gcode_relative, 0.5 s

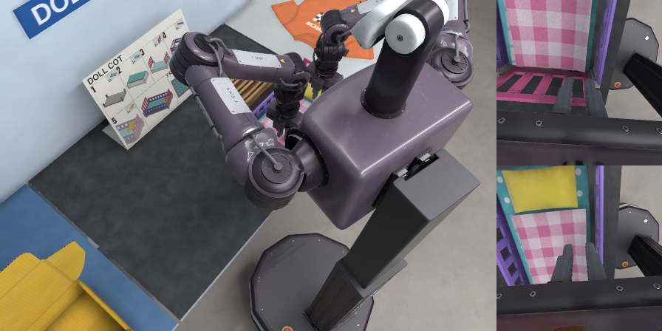R 401 -227 155, 0 1 -100, -95 -30 -1, 16. L 342 -39 156, 0 0 -100, -95 -30 0, 16. Base. Camera -198 466 1203, 42 -29 -86, -56 -83 0

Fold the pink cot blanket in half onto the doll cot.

T1 G91 G1 X11.6 Y-36.5 Z90.2
T2 G91 G1 X-10.5 Y36.2 Z91.3
